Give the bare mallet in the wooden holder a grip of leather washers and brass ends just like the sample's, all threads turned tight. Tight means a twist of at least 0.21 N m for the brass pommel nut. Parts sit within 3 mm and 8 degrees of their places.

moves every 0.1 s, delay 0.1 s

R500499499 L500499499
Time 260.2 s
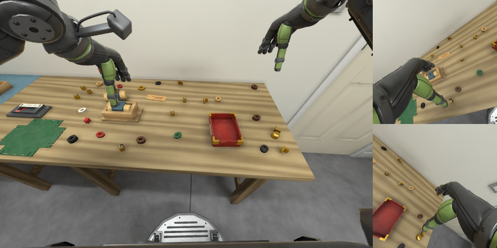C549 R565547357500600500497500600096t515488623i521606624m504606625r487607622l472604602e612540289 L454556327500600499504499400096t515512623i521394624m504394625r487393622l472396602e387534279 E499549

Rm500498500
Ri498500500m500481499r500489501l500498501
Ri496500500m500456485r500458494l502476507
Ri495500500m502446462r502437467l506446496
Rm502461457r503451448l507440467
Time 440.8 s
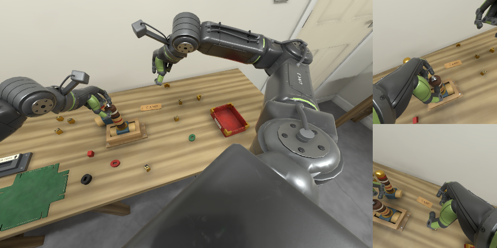C553 R471577357463592489471500596029t516517607i516578608m506543574r490540566l479539560e571552341 L432592332537592512532500405025t517481607i517426608m506456564r490458557l478459552e388552233 E459553

Lm500500506l501501505
Lm500500505r500500502
Lr500500502l501501503
Li500501500r500500502l500500502
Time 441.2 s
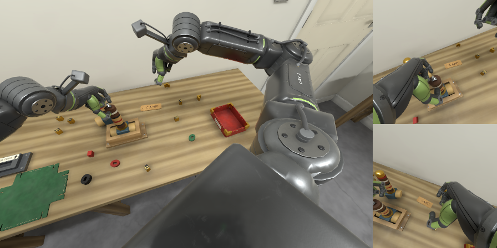C553 R471577357463592489471500596029t516517607i516578608m506543574r490540566l479539560e571552341 L432592332537592512532500405030t516484607i516422607m506457573r490459562l479461558e388552233 E459553

Lm500500501r500500502
Lr500500502l500500501
L496498497t500498500i500501500r500501502
L489497495t500495499i500504499m500500498r500501500l501500499
L484497489t500498500i500502500m500499500r500500501l501500500
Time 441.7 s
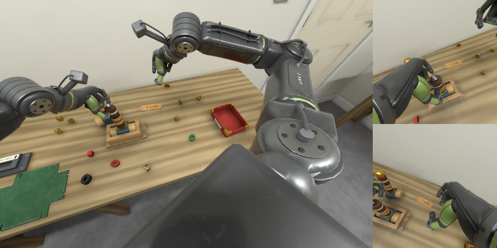C553 R471577356463592489471500596029t516517607i516578608m506543574r490540566l479539560e571552341 L431592331537592512532500405028t516483607i516423607m506457574r490460565l478461559e388552232 E459553

L481498482m500500501r500500501
L483504474500499500500t500501500m500500501
L489513466i500499500e488506469
L497523462e489509467
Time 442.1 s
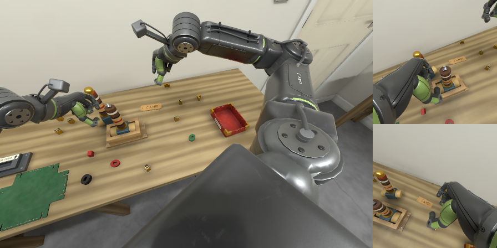C553 R471577356463592489471500596029t516517607i516578608m506543574r490540566l479539560e571552341 L423593322537592513533500405025t516481607i516425607m506456574r490460566l479461559e384553224 E459553

L503530462500499499500e492515469
L508537464e495519473
L510538468
L510540471500499500500
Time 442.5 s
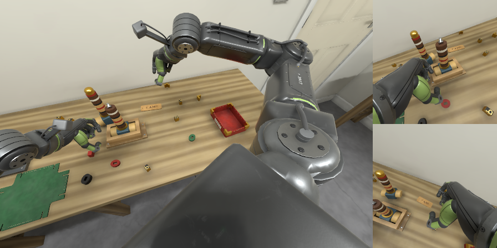C553 R471577357463592489471500596029t516517607i516578608m506543574r490540566l479539560e571552341 L425607307537592513534500406026t516482607i516424607m506456574r490460566l479461559e381559210 E459553

L508540476
L506536482
L505528489
L503520494
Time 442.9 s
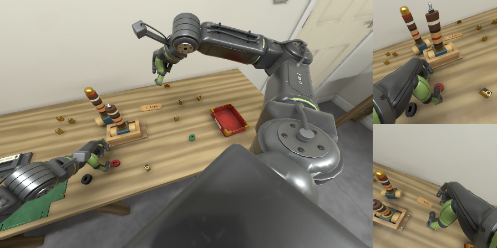C553 R471577357463592489471500596029t516517607i516578608m506543574r490540566l479539560e571552341 L429624298537592514535500406026t516482607i516424607m506456574r490460566l479461559e381570202 E459553

L501512497
L501505498
hold
hold
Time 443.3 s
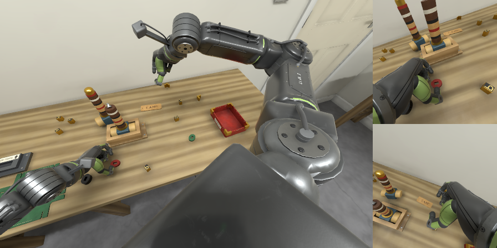C553 R471577357463592489471500596029t516517607i516578608m506543574r490540566l479539560e571552341 L429629297537592514535500406026t516482607i516424607m506456574r490460566l479461559e382574201 E459553

hold
L500502499500499500500
L500507499
L500510499500499500500e502504503
L500511500500499500500e501504501
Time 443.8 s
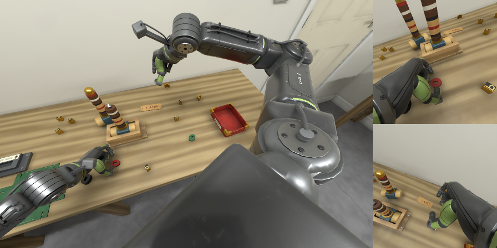C553 R471577357463592489471500596029t516517607i516578608m506543574r490540566l479539560e571552341 L429631297536592514536500407026t516482607i516424607m506456574r490460566l479461559e383575201 E459553

L500511500e502506501
L500510499500499500500e502506500
L500507499
L500504499
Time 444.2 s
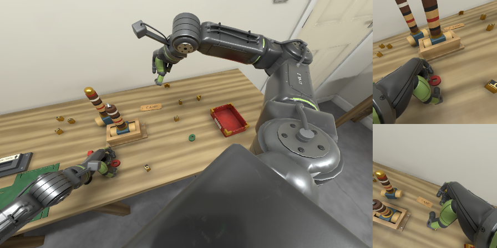C553 R471577357463592489471500596029t516517607i516578608m506543574r490540566l479539560e571552341 L429636297536592514537500407026t516482607i516424607m506456574r490460566l479461559e384577202 E459553

hold
hold
Lt501495500i501505500
hold
Li500505500
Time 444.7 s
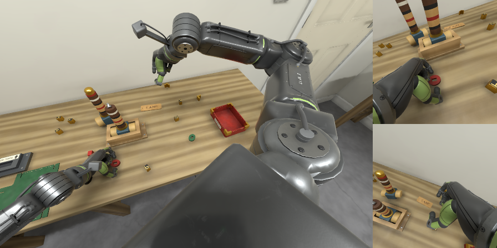C553 R471577357463592489471500596029t516517607i516578608m506543574r490540566l479539560e571552341 L429637297536592514537500407025t517481606i517426607m506456574r490460566l479461559e384577202 E459553

Li500505500
Li500505500
Lt500497500i501505500
Lt500496500i501505500
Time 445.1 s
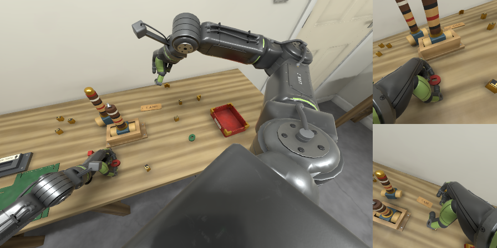C553 R471577357463592489471500596029t516517607i516578608m506543574r490540566l479539560e571552341 L429637297536592514537500407017t518477606i517433607m506456574r490460566l479461559e384577202 E459553

Lt500496500i501505500
Lt499499499i500502499
Lt499496498i500504497m500500497r500500497l500500498
Lt500493498i501506497
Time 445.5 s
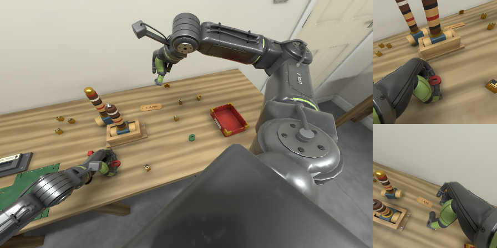C553 R471577357463592489471500596029t516517607i516578608m506543574r490540566l479539560e571552341 L429637297536592514537500407014t518475606i518436608m506456574r490460566l479461559e384577202 E459553

Lt500495499m500500497r500500497l501500497
Lt499495498i501507497m500500497r500500497
Lt499495498m500500497r500500497l501499498
L500497499m500500497r500500497l500500498
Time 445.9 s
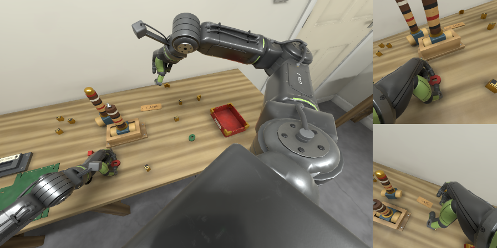C553 R471577357463592489471500596029t516517607i516578608m506543574r490540566l479539560e571552341 L429637297536592514537500407013t518473606i518435608m506456570r490460562l479461556e384577202 E459553

L500493500m500500497r500500497l500500498
L499484501t499497498i501506497m500500497l500500498
L498475502501499500500t500499499i501504498m500500497r500499497l500499498
L496466505501498500500t499500499m500499498r500499499
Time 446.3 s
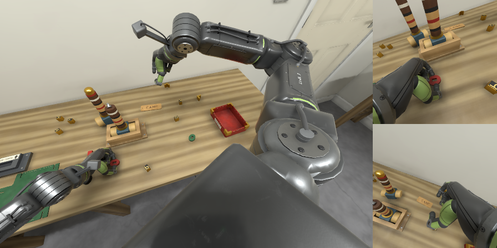C553 R471577357463592489471500596029t516517607i516578608m506543574r490540566l479539560e571552341 L429634298536592514537500407013t518473606i517435608m506456566r490460559l479460554e383576202 E459553

L494459508500498500500r500498499l500499499
L491455512500497500500i500503499e494473510
L490455516500497500500m500500501r499499500
L489455519500497500500
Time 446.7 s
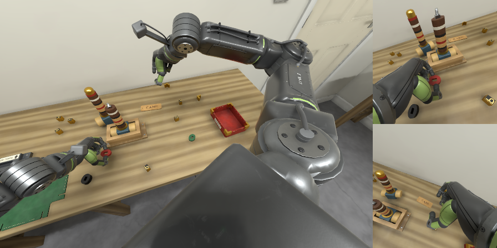C553 R471577357463592489471500596029t516517607i516578608m506543574r490540566l479539560e571552341 L426617302536592516541500409014t517474606i518435607m506455564r490458557l478459552e381567204 E459553

L488456521500497500500
L489458524500497500500
L491459527500497500500
L496463527500497501500e506478527
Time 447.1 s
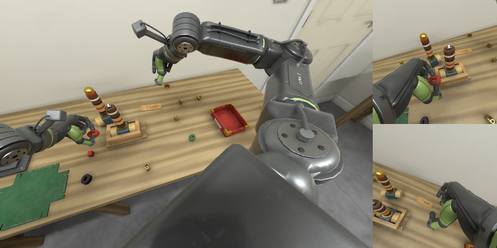C553 R471577357463592489471500596029t516517607i516578608m506543574r490540566l479539560e571552341 L421598311535592518545500411014t517474606i517435608m506455565r490458558l478459552e381557211 E459553

Re501497500 L501469526
L505477523501498500500
L507484518501498500500
L507492511
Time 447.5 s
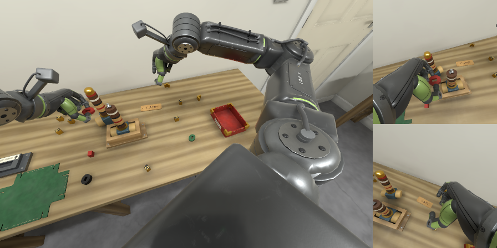C553 R471577357463592489471500596029t516517607i516578608m506543574r490540566l479539560e571551341 L421585323534592519548500412014t517474606i517435608m506455565r490458558l478459552e383549222 E459553

L506495506
L504498502
hold
hold
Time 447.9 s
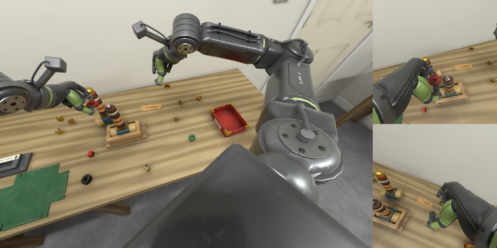C553 R471577357463592489471500596029t516517607i516578608m506543574r490540566l479539560e571551341 L423583327534592519549500413014t517474606i517435608m506455565r490458558l478459552e385548227 E459553

hold
L505500501500499500500
L510500504500498500500
L514500506500498500500
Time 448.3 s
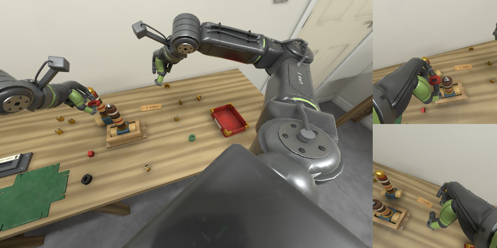C553 R471577357463592489471500596029t516517607i516578608m506543574r490540566l479539560e571551341 L425583328534592519549500413014t517474606i517435608m506455565r490458558l478459552e386548228 E459553

L515500507500498500500
L514500506
L511501504500499500500
L506503501
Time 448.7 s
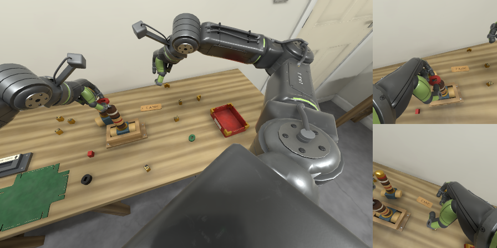C553 R471577357463592489471500596029t516517607i516578608m506543574r490540566l479539560e571551341 L431584331533592520551500414014t517474606i517435608m506455565r490458558l478459552e388548233 E459553

L502505499
L500507499
L500508499
L500508498
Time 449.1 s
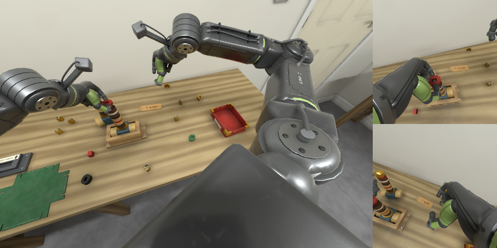C553 R471577356463592489471500596029t516517607i516578608m506543574r490540566l479539560e571551341 L432587332533592520552500414014t517474606i517435608m506455565r490458558l478459552e389550235 E459553

L500508498
L500506498
L500503499
L500501499t501499500l500500501
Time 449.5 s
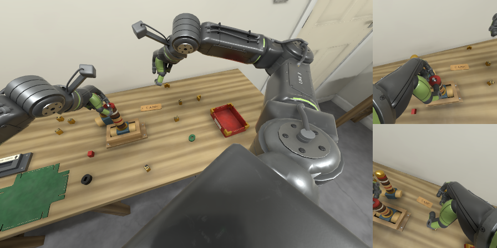C553 R471577356463592489471500596029t516517607i516578608m506543574r490540566l479539560e571551341 L432590332533592520552500415014t517474606i517435608m506455565r490458558l478459552e389552234 E459553

hold
hold
Li500502499
Lt500500499i500501500
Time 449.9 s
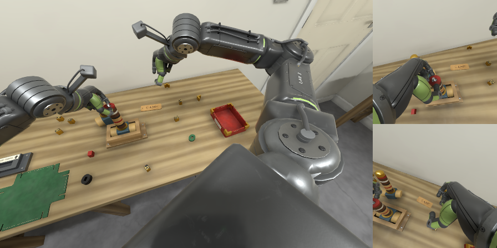C553 R471577357463592489471500596029t516517607i516578608m506543574r490540566l479539560e571551341 L432590332533592520552500415014t518474607i517434608m506455565r490458558l478459553e389552234 E459553

Lt500501500i500499500
Lt499504501i499497500
Lt499506502i499495500
Lt498510501i499489500m500501504r500500502l501501502
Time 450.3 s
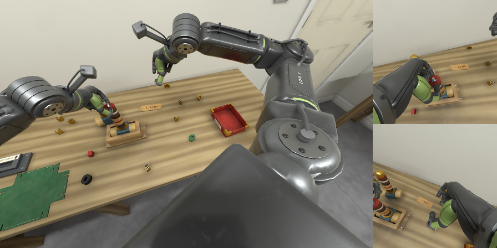C553 R471577357463592489471500596029t516517607i516578608m506543574r490540566l479539560e571551341 L432590332533592520552500414018t517477607i517432608m506455565r490458558l478459553e389552234 E459553

Lt498506500i499491500m500500506l501501504
Lt499503499m500500506r501503504l500500503
Lt500500499i500499500m500500505r501503504l500500503
hold
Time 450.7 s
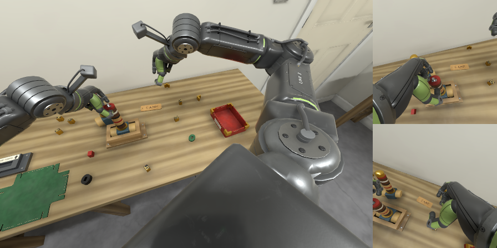C553 R471577357463592489471500596029t516517607i516578608m506543574r490540566l479539560e571551341 L432591332533592520552500414030t516484607i516422608m506456572r490460561l478460556e389552234 E459553

Lr500500502
Lr499499503l501501502
hold
Lr500499501
hold
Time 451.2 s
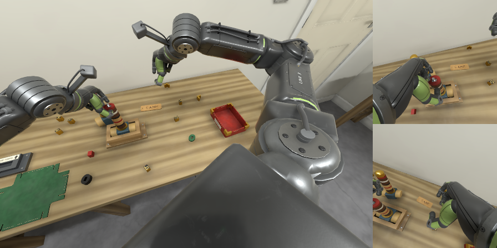C553 R471577357463592489471500596029t516517607i516578608m506543574r490540566l479539560e571551341 L432590332533592520552500414029t516484607i516423608m506456574r490460566l479461559e389552234 E459553

hold
Rt500498504i500503506m500500505
Rt502491512i501512514m499502521
Rt501481516i504521516m498522542
Rt497477511i505521509m500555543
Rt499483504i505510503m501553526
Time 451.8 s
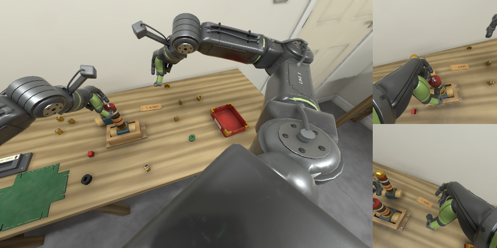C553 R471577357463592489471500596048t518507620i517593623m505547600r490540566l479539560e571551341 L432590332533592520552500415029t516484607i516423608m506456574r490460566l479461559e389552234 E459553

Rt499491499i504505499m502538506
Rt500496499m501516500
hold
hold
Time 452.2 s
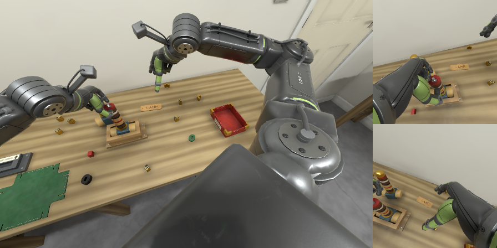C553 R471577357463592489471500596096t516489623i523605624m506604625r490540566l479539560e571551341 L432590332533592520552500415029t516484607i516423608m506456574r490460566l479461559e389552234 E459553

hold
R512501499500497499500t500505501i500492501m500495499 L494497494
R526504500501494499500t500512501i500484501m500489499 L487494489
R537507501501492498500t500515501i500486501m500488500 L481491482501499500500e489494480
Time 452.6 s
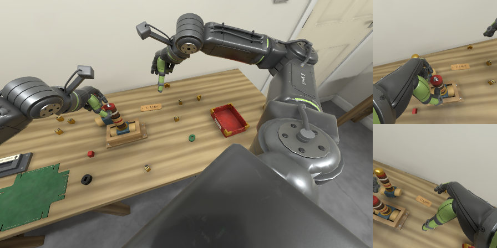C553 R475578357464593488468500595095t515491624i523600625m506602625r490540566l479539560e574551340 L430590330533592520552500415029t516484607i516423608m506456574r490460566l479461559e389552233 E459553

R544509501501489497500t500513500i500488500m500487500 L478488475501498500500
R547509502502487497500t499512500i500488500m500487500 L476486466500497500500
R548510502502487496500t499512500i500490500m500488500 L477485459499496500500
R548511502502487496500t500506500i500495500m500495500 L479486454500496500500
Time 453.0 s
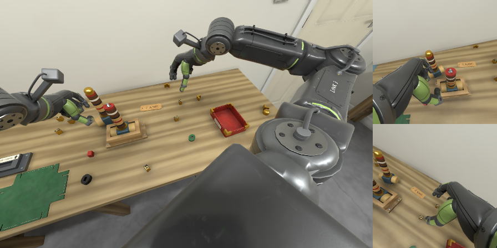C553 R494582358470594485453500588060t515509624i523582625m506585625r490540566l479539560e592549327 L420585318532592522555501417029t516484607i516423608m506456574r490460566l479461559e383550221 E459553

R549511502502486496500t500504500i500498500m500495500 L481488451500496499500e490494453
R549511503503486497500t500501500i500498500m500499500e525494465 L482490449499495499500e493494450
R549512502503486497500t501508499i500494499m500495499r500500499l500501499 L484491449499495500500e496494449
R549512502503486496500t500503500i500498500m500498500r499500500l500501500 L485493449500496500500
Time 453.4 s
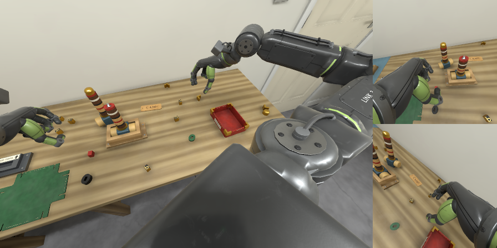C553 R516588360479596483436500577050t515514624i523578625m506580625r490540566l479539559e605546312 L412580297531592524561500421029t516484607i516423608m506456574r490460566l479461559e378548201 E459553

R549512503504486496500t500499500i500502500r500500501 L485493449500496500500
R548513502504486497500t500497500r500500501l500500501 L487494452499496500500
R548513502504486497500t500498500m500501500 L489495458499496499500
R548513503504486497500 L492497469
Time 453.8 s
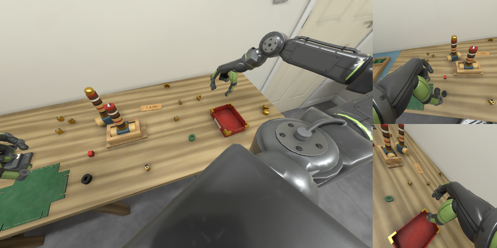C553 R538594362487598484422499562047t515515624i523578625m506578625r490540566l478539560e612545300 L407577277529592526566501425029t516484607i516423608m506456574r490460566l479461559e380547177 E459553

R548514503504486497500e505507487 L495498481500499500500
R547515504504486497500e504510490 L497499492
R547515504504486497500
R547515503504486497500
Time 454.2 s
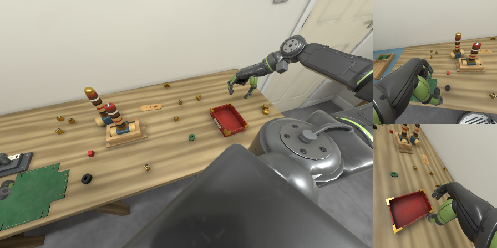C553 R560601364493599488410499544048t515515624i523579625m506579625r490540566l478539560e614547294 L405577269529592527567501426029t516484607i516423608m506456574r490460566l479461559e383547166 E459553

R547516503504486498500
R546517503505486498500 L499500499
R545518503505486498500
R544519503504486498500
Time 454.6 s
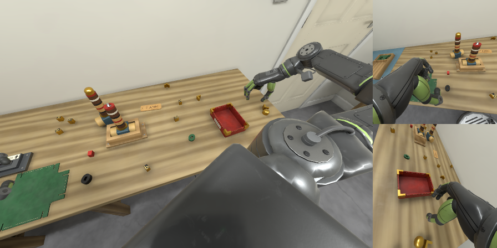C553 R581608366498600493403499525048t515515624i523579625m506579625r490540566l478539560e614550293 L405577269529592527567500426029t516484607i516423608m506456574r490460566l479461559e383547166 E459553

R541520503504487498500
R534520502504489499500
R527519502503491499500
R519516501502494499500
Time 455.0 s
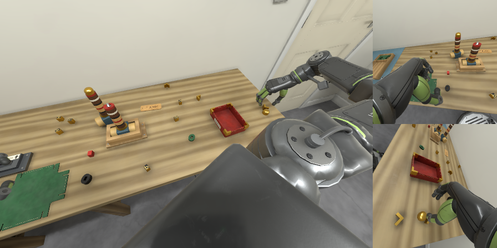C553 R598618367499600498400499507048t515515624i523579625m506579625r490540566l478539560e612553298 L405577269529592527567500426029t516484607i516423608m506456574r490460566l479461559e383547166 E459553

R512513501501497499500
R507509500501499499500
R503505500
hold
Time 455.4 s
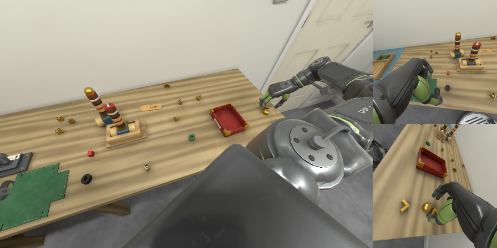C553 R603623367500600500400500503048t515515624i523579625m506579625r490540566l478539560e610555302 L405577269529592527567500426029t516484607i516423608m506456574r490460566l479461559e383547166 E459553

hold
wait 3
R499499500 L498500500
hold
hold
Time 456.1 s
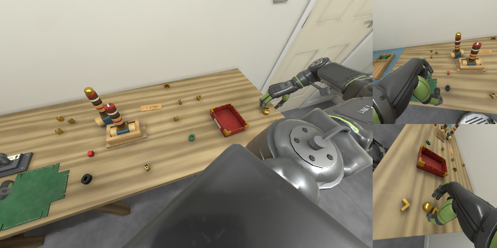C553 R603624368500600500400500503048t515515624i523579625m506579625r490540566l478539560e610555303 L405577269529592527567500426029t516484607i516423608m506456574r490460566l479461559e383547166 E459553

L499500500
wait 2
R498502500500499500500
R498507500
R499511500
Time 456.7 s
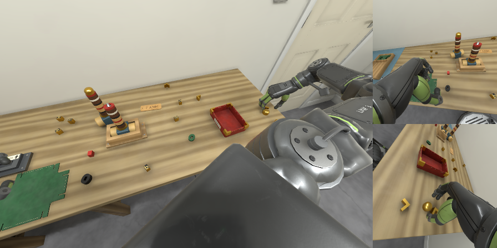C553 R603625368500600500400500502048t515515624i523579625m506579625r490540566l478539560e610555303 L405577269529592527567500426029t516484607i516423608m506456574r490460566l479461559e383547166 E459553

R499512500
R498512500
R499510500
R499507500
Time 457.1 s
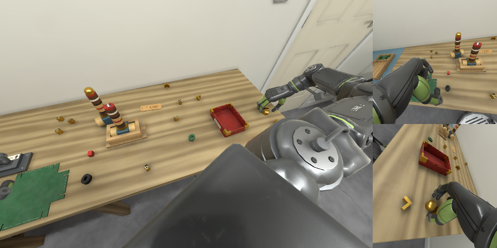C553 R603631368500600500400500502048t515515624i523579625m506579625r490540566l478539560e609556305 L405577269529592527567500426029t516484607i516423608m506456574r490460566l479461559e383547166 E459553

R499505500
hold
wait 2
Rt500505500i500495500m500496500
hold
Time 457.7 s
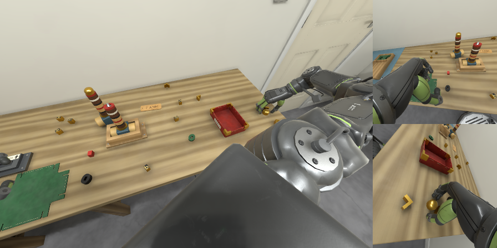C553 R603633368500600500400500502048t515515624i523578625m506579625r490540566l478539560e608557306 L405577269529592527567500426029t516484607i516423608m506456574r490460566l479461559e383547166 E459553

Rt500505500i500495500m500496500
Rt500504500i500495500m500496500
Rt500504500i500496500m500496500
R499499499t500504500i500495500m500496500
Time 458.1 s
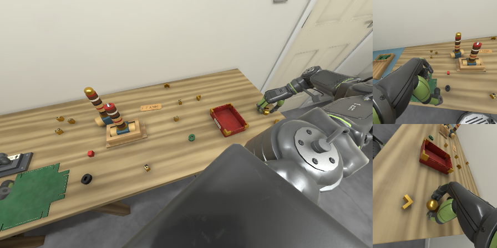C553 R603633368500600500400500502038t515520624i523572625m506573625r490540566l478539560e608557306 L405577269529592527567500426029t516484607i516423608m506456574r490460566l479461559e383547166 E459553

Rt500504500i500496500m500496500
Rt500504500i500496500m500496500
Rt500505500i500501500m500496500
Rt500505500m500496500
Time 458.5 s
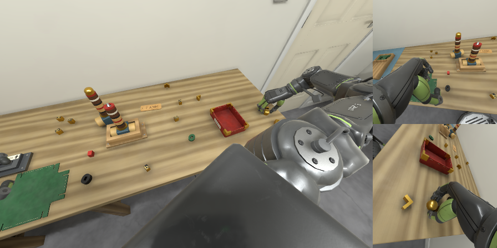C553 R603633368500600500400500502030t515523624i524567625m506568625r490540566l478539560e608557306 L405577269529592527567500426029t516484607i516423608m506456574r490460566l479461559e383547166 E459553

Rt500500499i500501500m500496500
Rt500504499i500498500m500499500
Rt501513497i500494499m500496498r500500498l501500498
Rt502520495i499491498m500493497r500500497
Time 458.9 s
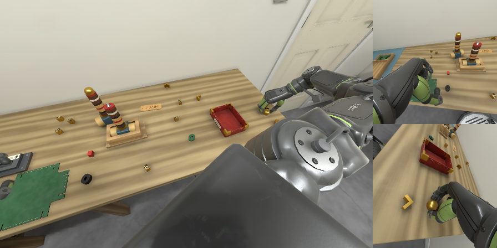C553 R603633368500600500400500502028t515524624i524568625m506565625r490540566l478539560e608557306 L405577269529592527567500426029t516484607i516423608m506456574r490460566l479461559e383547166 E459553

Rt502520494i499490497m500492496r500500497l501500497
Rm500491497r500500497
R498496499i498489497r500500497l501500498
R496491499t501518495r500500497l500500498
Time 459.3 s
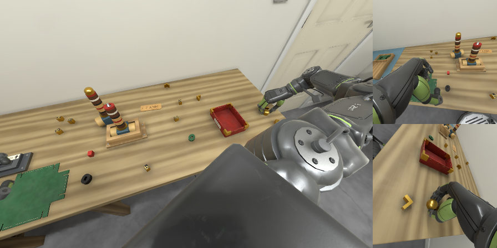C553 R603633368500600500400500502023t515528624i524568625m506565624r490540563l479539557e608557306 L405577269529592527567500426029t516484607i516423608m506456574r490460566l479461559e383547166 E459553

R491483498500498500500r500500497l500500498
R484475497500496500500t501515496i499491498m499493497l500500498
R474469495500495500500r500501497l500501498
R466467493500493500500t501517495i499490497l500501498
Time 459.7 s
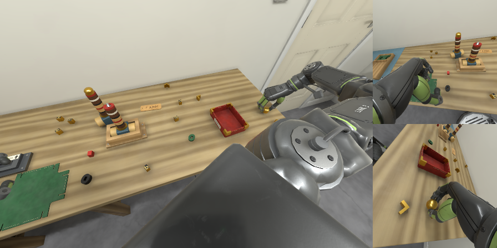C553 R599626367500600500400500499024t515527624i524568625m506564625r490540559l479540554e610555303 L405577269529592527567500426029t516484607i516423608m506456574r490460566l479461559e383547166 E459553

R461468493500491500500t501519495i498489497m500492497l500501498
R457471493499490500500t502520494i498488497r500501499
R455473492499490500500t502520494l500501499
R454475492500490501500r499501499
